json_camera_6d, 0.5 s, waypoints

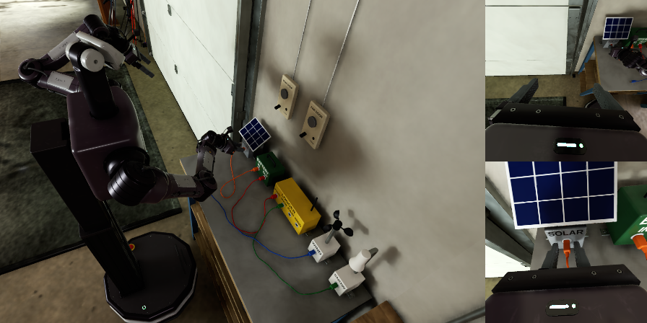R -12 -74 1462, 69 16 70, 45 67 -59, 30. L -441 -443 1307, 53 38 76, 34 72 -60, 110. Base. Camera 1909, 7 -68 -73
{"right": {"position": [-0.012, -0.074, 1.462], "rotation": [0.567, -0.723, -0.395, 0.446, 0.672, -0.591], "gripper": 0.030}, "left": {"position": [-0.441, -0.443, 1.307], "rotation": [0.779, -0.575, -0.251, 0.342, 0.724, -0.599], "gripper": 0.110}, "base": [0.000, 0.000, 0.000]}

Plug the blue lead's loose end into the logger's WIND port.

{"right": {"position": [-0.060, -0.070, 1.398], "rotation": [0.448, -0.852, -0.272, 0.729, 0.524, -0.439], "gripper": 0.036}, "left": {"position": [-0.441, -0.442, 1.306], "rotation": [0.779, -0.575, -0.250, 0.342, 0.724, -0.599], "gripper": 0.110}, "base": [0.000, 0.000, 0.000]}
